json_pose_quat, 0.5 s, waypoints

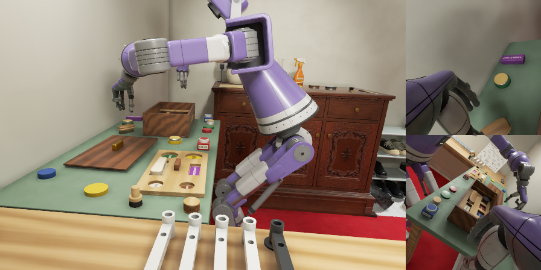R 360 -377 932, 0 0 -100, 0 100 0, 26, tips 15 26 124, 24 67 126, 6 67 125, -10 40 66. L 548 44 866, 0 0 -100, -84 55 0, 47, tips 15 -4 125, 24 -66 125, 6 -66 125, -10 -40 66. Base. Camera 123 1139 1072, 8 -96 -27, -100 -9 4
{"right": {"position": [0.360, -0.377, 0.932], "rotation": [0.000, -0.002, 1.000, -0.001], "gripper": 0.026, "thumb": [0.015, 0.026, 0.124], "index": [0.024, 0.067, 0.126], "middle": [0.006, 0.067, 0.125], "ring": [-0.010, 0.040, 0.066]}, "left": {"position": [0.548, 0.044, 0.866], "rotation": [0.001, 0.477, -0.879, 0.000], "gripper": 0.047, "thumb": [0.015, -0.004, 0.125], "index": [0.024, -0.066, 0.125], "middle": [0.006, -0.066, 0.125], "ring": [-0.010, -0.040, 0.066]}, "base": [0.000, 0.000, 0.000]}

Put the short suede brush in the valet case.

{"right": {"ring": [-0.010, 0.040, 0.065]}, "left": {"position": [0.548, 0.046, 0.791], "rotation": [0.001, 0.477, -0.879, 0.001], "gripper": 0.048, "thumb": [0.015, -0.003, 0.125], "index": [0.023, -0.066, 0.126], "middle": [0.006, -0.065, 0.125]}}
